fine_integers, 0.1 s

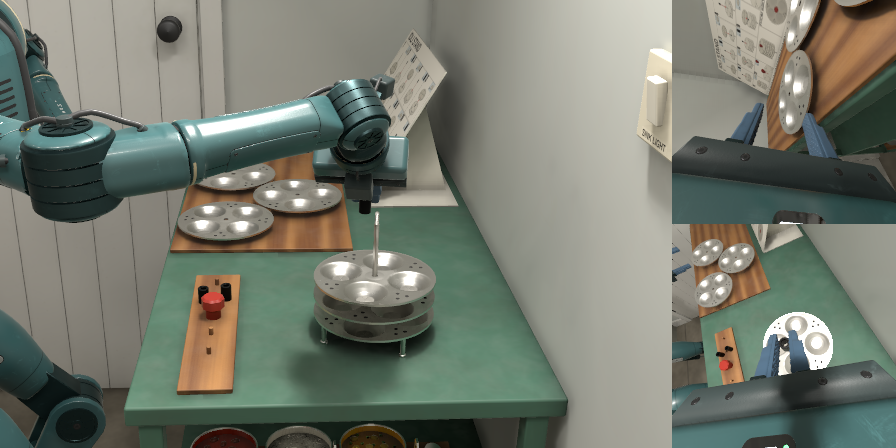R 590 -266 221, 25 66 -70, 94 -35 0, 14. L 393 345 62, 92 29 -25, -24 -6 -97, 56. Base. Camera 305 -1276 628, 22 89 -40, 97 -23 2
58981,-26581,22123,-21000,-14555,-8790,1436,39275,34480,6239,-15321,11469,-8663,5570,0,0,0

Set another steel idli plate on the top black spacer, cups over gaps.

61120,-24831,21823,-21030,-14551,-8826,0,40084,34861,5139,-15311,11483,-8663,5570,8,4,0
